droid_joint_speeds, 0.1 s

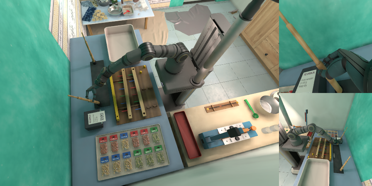R joints -9 62 -14 69 -69 -40 143, 703 147 137, 19 90 -41, 94 -28 -19, 15, tips 14 24 105, 19 51 106, 4 52 105. Torso joints 539. Base. Camera 492 569 1001, -13 -42 -90, -97 23 3

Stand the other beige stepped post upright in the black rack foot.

[0.01, -0.03, 0.04, 0.09, 0.16, -0.03, -0.21, 1.00, 0.000, 0.000, 0.000, 0.000, 0.000, 0.000, 0.000, 0.000, 0.000, 0.000, 0.000, 0.000, 0.00]
